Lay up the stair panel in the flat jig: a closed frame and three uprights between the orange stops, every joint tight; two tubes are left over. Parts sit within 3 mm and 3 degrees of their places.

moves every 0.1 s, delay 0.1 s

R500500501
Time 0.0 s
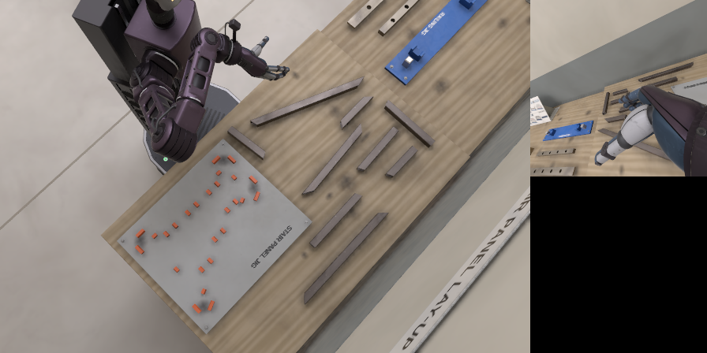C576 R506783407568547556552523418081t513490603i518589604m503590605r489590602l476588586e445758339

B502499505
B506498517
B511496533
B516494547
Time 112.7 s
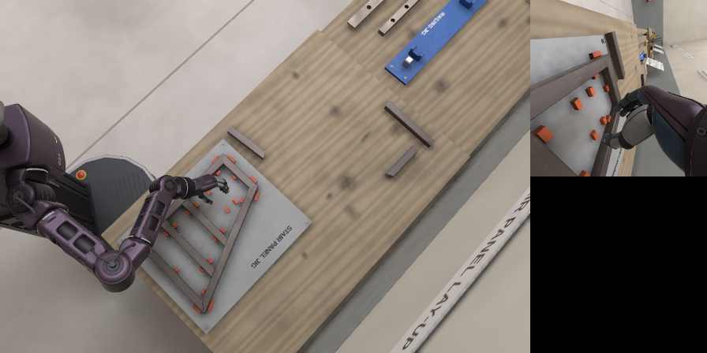C576 R461854329543582461566502576041t513513605i518566606m503566605r490566602l477568592e404796266

R523499553500499498500
R523501552
R524502552500498498500
R524503552
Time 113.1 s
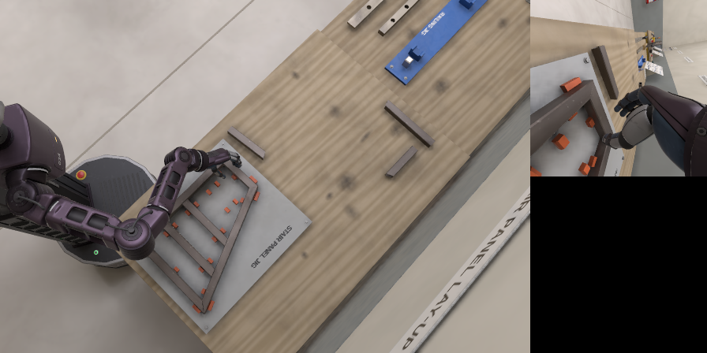C576 R471855349544581461565501576041t513513605i518566606m503566605r490566602l477568592e415795286

R523505552
R522508549500499499500
R519511542
R512512527500499498500
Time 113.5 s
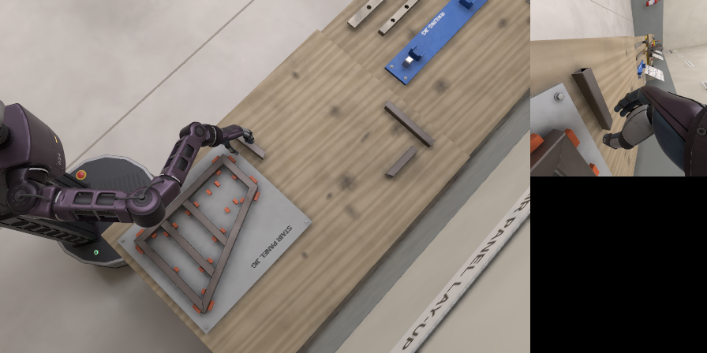C576 R480857369545581462564501577041t513513605i518566606m503566605r490566602l477568592e420799307

R506512514
R502507504500499499500
hold
hold
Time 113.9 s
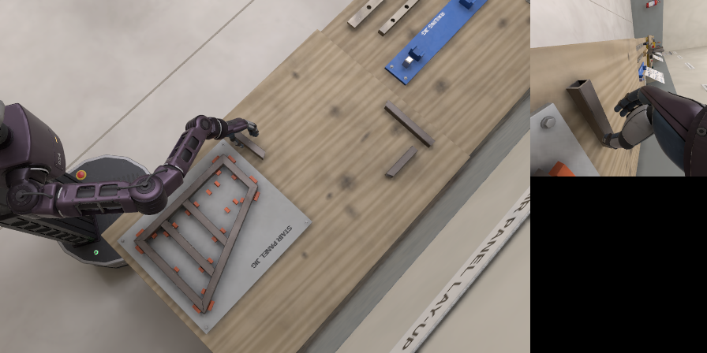C576 R483861374546580462563501578041t513513605i518566606m503566605r490566602l477568592e420803316

hold
hold
R499504501
R499509501500500499500
R499513501
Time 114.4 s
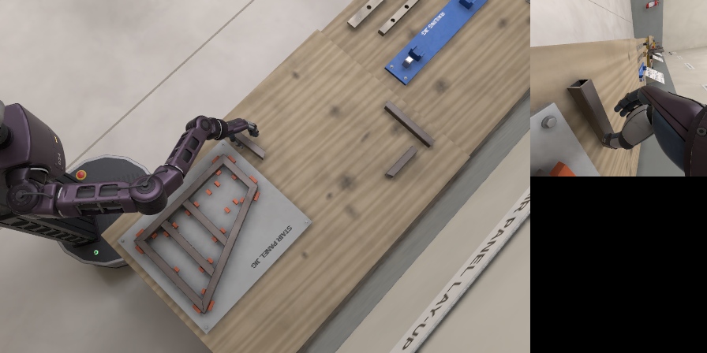C576 R483862374546580462563500578041t513513605i518566606m503566605r490566602l477568592e420803316

R498515501t500506500i500494500m500495500r500495501l500496500
R498515501
R499511501t500506500i500494500m500495500l500496500
R499507501t500505500i500493500m500495500r500495500l500496500
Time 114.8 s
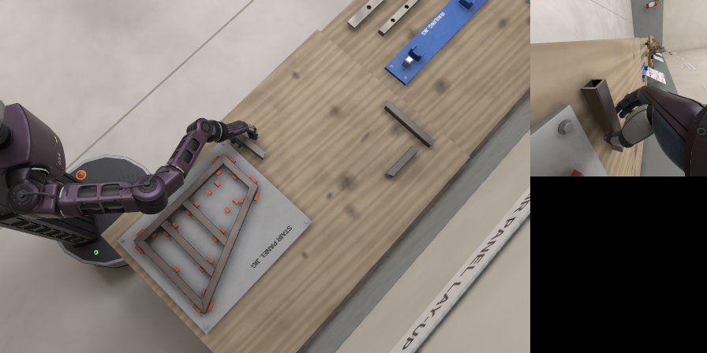C576 R483867374547580462563500578033t513516605i518562606m503563605r490563602l477565592e420806317

R499504501t500505500i500493500m500495500r500494500l500496500
Rt500505500i500493500m500495500r500494500l500496500
R499500500t500506500i500498500m500494500r500494500l500496500
Rt500500499m500494500r500494500l500495500
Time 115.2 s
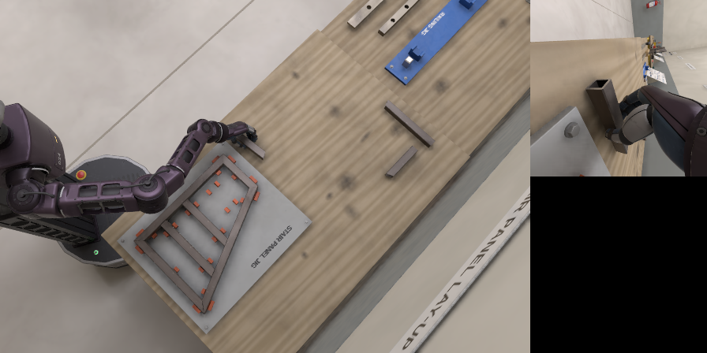C576 R483870375547580462563500578023t513521605i518556606m503557606r490556603l477561592e420808318

Rt500505498i499494498m500499499r500493500l500490500
Rt501511496i499490497m500498498
Rt502519495i499488497m500497498r500497499
Rt502521494r500496499
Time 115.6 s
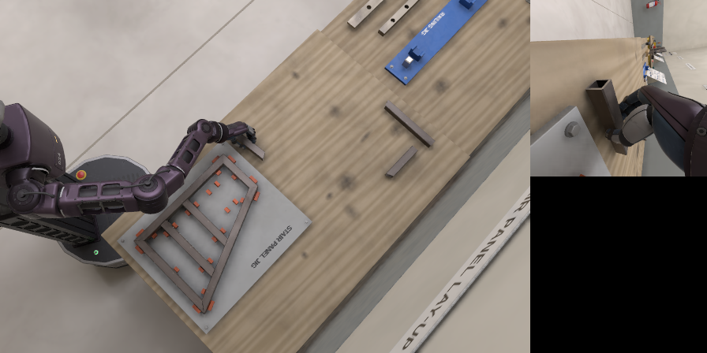C576 R483870375547580462563500578021t513521604i518554606m503555605r489551603l477551592e420808317

Rt501518495i500490497
Rt501519494i500489496
R499495500r501495498
R499488500r501496498
R497476495m500496499
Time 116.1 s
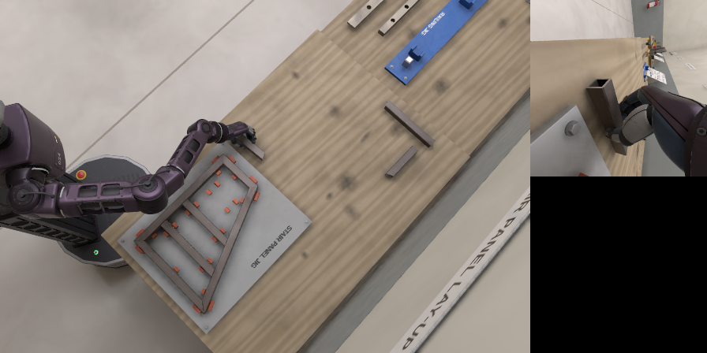C576 R483869374547580462563500578020t513522604i518554606m503555605r489551603l477550592e420808317

R492466485
R486464472
R481473459500501500500
R478484450500502500500
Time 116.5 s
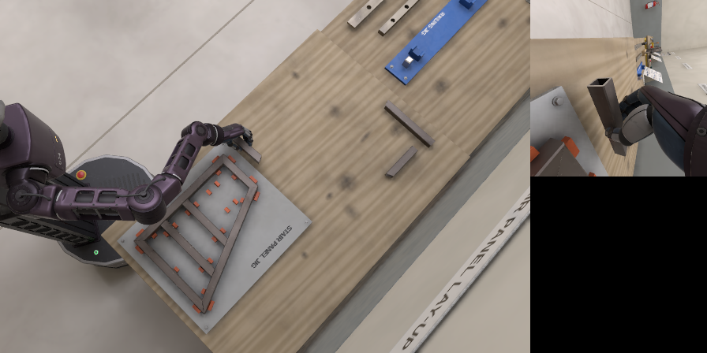C576 R481859369547580462563500578020t514522604i518555606m503555605r489551603l477550592e420800309

R476491446500502500500
R476495446500502500500
R476497447499502500500t499518494i499488496
R476500447499502501500
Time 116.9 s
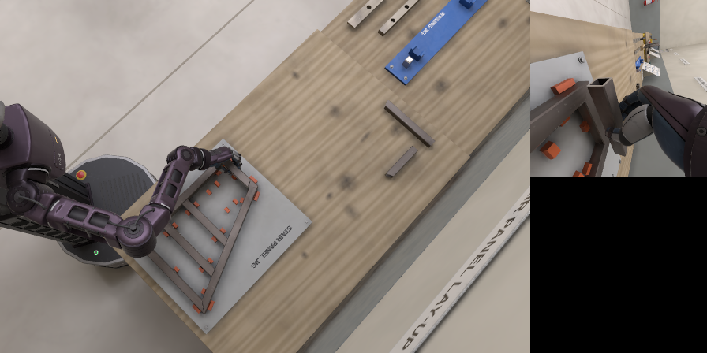C576 R472854348547580462565499576020t514522604i518555606m503555605r489551603l477550592e415796287

R477504448500502501500
R481508458500502500500
R487512473t498518495
R493510488
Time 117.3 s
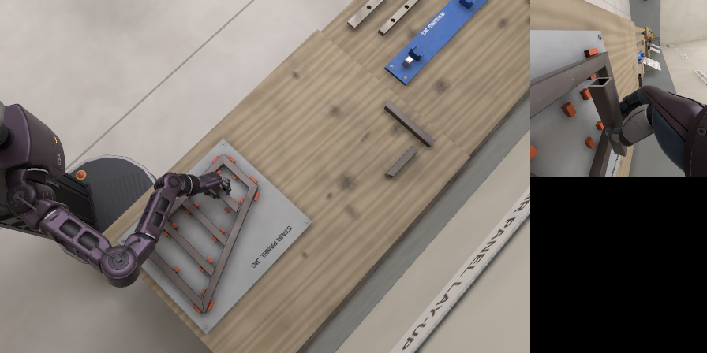C576 R463857327545580460566499575020t514522604i518555606m503555605r489551603l477550592e406797269

R497505497
hold
hold
hold
hold
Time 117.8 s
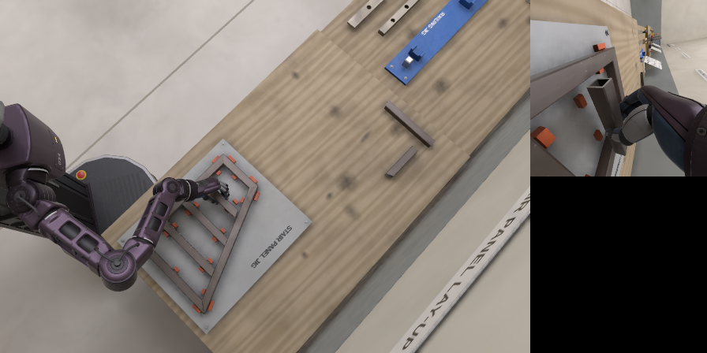C576 R462859325545580460567500575020t513522605i518554606m503555605r489551603l477550592e404799266

hold
R499500502499500501500
R499501502498500501500
R499502502
R499503502e502499503
R499503501e501499501
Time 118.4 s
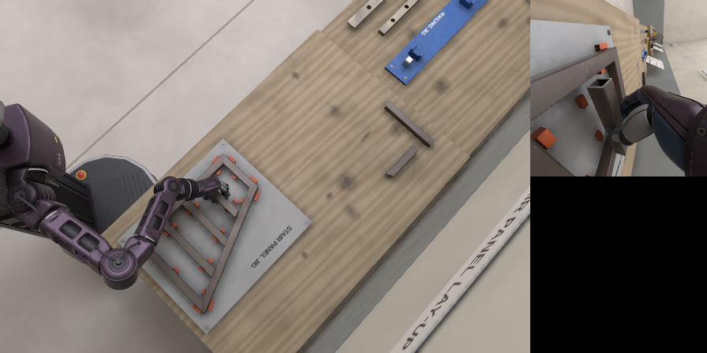C576 R462860325544580459567502575020t513522605i518554606m503555605r489551603l477550592e405799267

R499503501t497519494m501496498e501500501
R500503503
R501503504
R501502505
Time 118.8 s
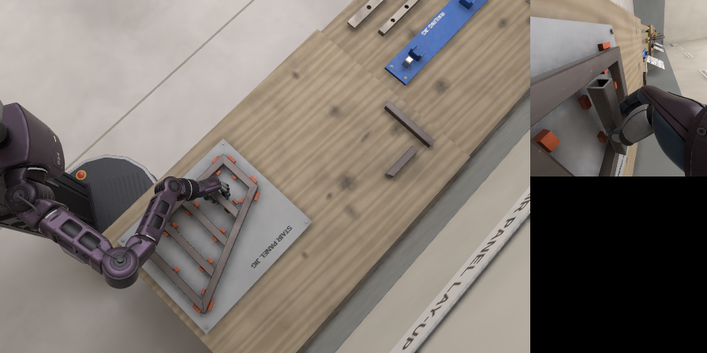C576 R462862325544580459567502574020t513522605i518554606m503555605r489551603l477550592e406799268

R501501505
R501501504
R500502503
R500504502
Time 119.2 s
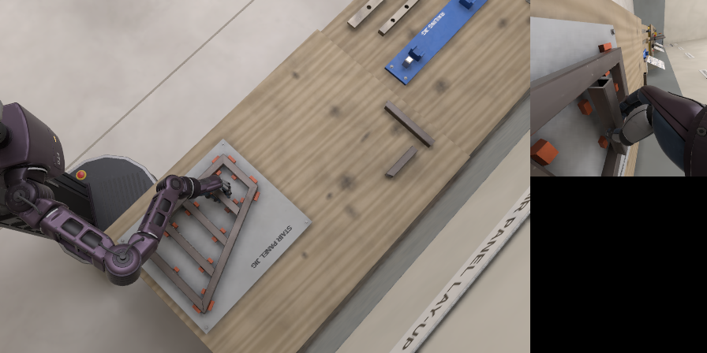C576 R463863327544580459567502574020t512522605i518554606m504555605r489551603l477550592e407800270

R499505501
R499505501
R499505500
R499504501
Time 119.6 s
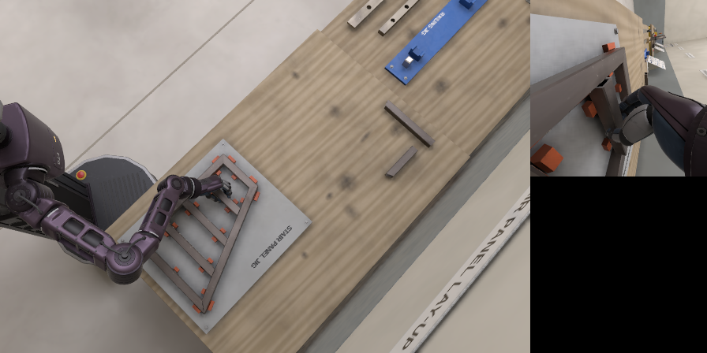C576 R464865328544580459567502574020t512522605i518554606m504555605r489551603l477550592e408801271

R499503500t499518495i500489497
R499501500
hold
hold
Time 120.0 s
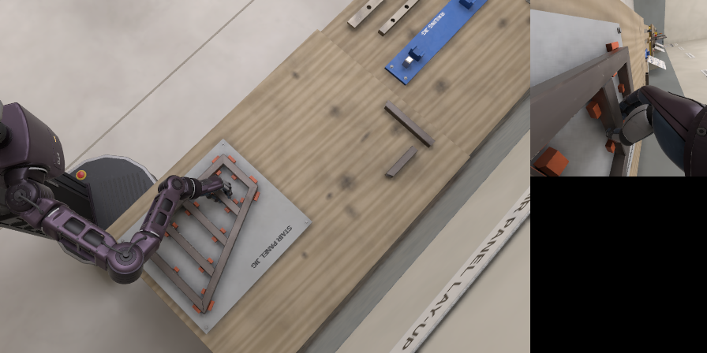C576 R464867328544580459567501574020t513522605i518555606m504555605r489551603l477550592e408802271

Rt499511497i499493498m500498499r500497499
Rt500502500i500499500m500499500r500499500
Rt500498500i500502500m500502500r500502500l500502500
Rt500496500i500504500m500504500r500504500l500504500
